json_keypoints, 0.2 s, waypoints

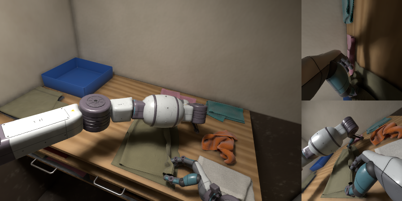R 616 -237 44, -16 91 -37, 99 14 -9, 60, tips 21 18 154, 30 98 155, 5 99 155. L 964 -54 43, -2 84 -54, -100 -2 0, 60, tips 21 -17 153, 30 -98 154, 6 -98 154. Base. Camera 188 -336 683, 72 38 -58, 52 -85 9
{"right": {"points": [635.8, -346.1, 88.9, 576.5, -242.3, 47.4, 655.8, -230.9, 40.5], "thumb": [21.3, 17.7, 153.5], "index": [30.0, 98.3, 154.6], "middle": [5.5, 98.6, 154.7]}, "left": {"points": [965.9, -154.8, 107.9, 923.7, -54.7, 42.9, 1004.0, -53.4, 42.6], "thumb": [21.5, -17.4, 153.0], "index": [30.0, -98.4, 154.1], "middle": [5.6, -98.0, 154.4]}, "base": [0.0, 0.0, 0.000]}

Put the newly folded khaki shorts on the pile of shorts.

{"right": {"points": [635.8, -347.1, 88.9, 576.6, -243.3, 47.3, 655.6, -231.9, 40.5], "thumb": [21.4, 17.8, 153.5], "index": [30.1, 98.2, 154.6], "middle": [5.5, 98.5, 154.7]}, "left": {"points": [966.9, -155.8, 108.9, 924.4, -55.8, 43.9, 1005.2, -54.4, 43.6], "thumb": [21.7, -16.8, 153.0], "index": [30.1, -98.5, 154.1], "middle": [5.6, -98.1, 154.4]}, "base": [0.0, -0.1, 0.000]}
